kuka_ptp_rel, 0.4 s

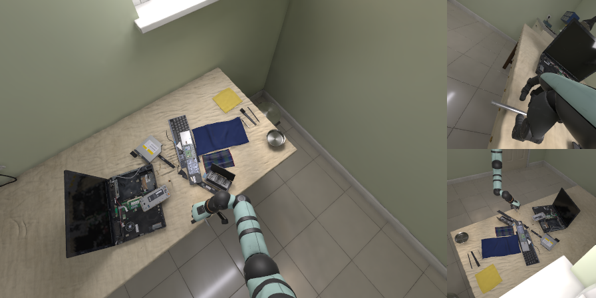R joints 27 7 56 -67 -50 -43, 329 35 777, 0 0 -100, 27 96 0, 15, tips 15 25 108, 23 67 109, 5 44 74, -11 40 66, -27 37 59. Torso joints 545. Base. Camera 246 -34 1726, 30 -22 -93, -59 -81 0

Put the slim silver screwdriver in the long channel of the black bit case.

PTP_REL {A1 -0.48, A2 1.09, A3 -5.06, A4 4.63, A5 2.04, A6 -5.25}
GRIP(15.3)
